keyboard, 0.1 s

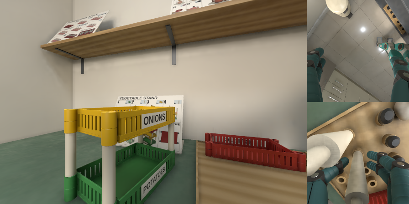R 630 165 366, 2 100 -1, -68 1 -74, 35, tips 0 -27 146, 12 26 146, -12 25 147. L -528 -29 -187, 0 100 0, 91 0 41, 126, tips 0 75 145, 12 -74 147, -12 -74 147. Base. Head -24 0. Camera 1087, 0 0 100, 100 0 0

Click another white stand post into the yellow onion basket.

R> x10
